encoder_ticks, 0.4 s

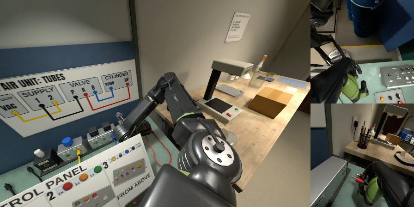R joints 99 51 -132 121 -117 107 15, 368 -388 53, 28 -30 -91, -43 -89 16, 2, tips 18 33 107, 19 57 108, 7 44 64, -10 41 58, -22 41 52. L joints 149 41 -128 109 119 -104 -123, 399 298 353, 56 39 -73, 82 -14 56, 12, tips 18 -28 106, 17 -66 108, 7 -44 74, -10 -40 66, -21 -39 60. Torso joints 442. Base. Head -56 36. Camera 71 -74 576, 45 -67 -59, -83 -56 0
3174,2632,550,3426,718,3266,2222,2,18,33,107,19,57,108,7,44,64,-10,41,58,-22,41,52,3748,2511,592,3285,3397,859,653,12,18,-28,106,17,-66,108,7,-44,74,-10,-40,66,-21,-39,60,442,0,0,2048,1408,2461

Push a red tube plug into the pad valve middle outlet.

3205,2451,611,3358,881,3305,2266,0,20,54,94,23,38,94,7,45,63,-11,42,56,-22,42,50,3748,2511,592,3284,3397,859,652,12,18,-28,106,17,-67,107,7,-44,73,-10,-41,65,-21,-39,60,442,0,0,2048,1409,2461
